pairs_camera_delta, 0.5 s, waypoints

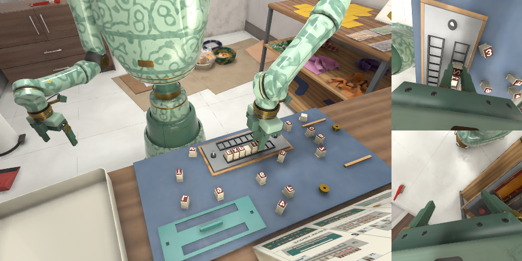R -505 36 851, 5 73 69, 97 11 -19, 110. L 198 39 719, 4 73 68, 34 63 -70, 19. Base. Camera 585, -5 -73 -69

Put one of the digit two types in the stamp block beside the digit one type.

R: position x=+0 y=+0 z=-1 | L: position x=+0 y=-4 z=-4 rotation rx=+0.2 ry=+0.2 rz=-0.3 grip=-8 | base forward=+0 left=+0 turn_left=+0.0
